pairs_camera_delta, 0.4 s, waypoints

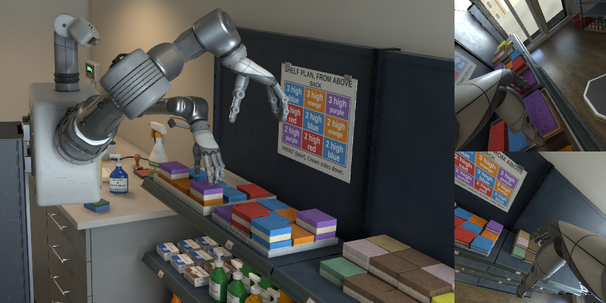R 67 -85 1613, -3 97 25, 95 -5 30, 104, tips 9 -10 133, 25 112 135, 7 113 135, -11 113 131. L -76 80 2205, -2 97 24, -49 -22 84, 104, tips 9 12 132, 25 -115 134, 7 -115 134, -12 -115 130. Base. Camera 733, 3 -97 -25

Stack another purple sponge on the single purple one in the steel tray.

R: position x=+0 y=+0 z=+0 | L: position x=+0 y=+26 z=+7 rotation rx=+0.0 ry=+0.5 rz=+0.3 thumb thumb_x=+0 thumb_y=-2 thumb_z=+0 index index_x=+0 index_y=+3 index_z=+1 middle middle_x=+0 middle_y=+1 middle_z=+0 ring ring_x=+0 ring_y=+2 ring_z=+1 | base forward=+0 left=+0 turn_left=+0.0
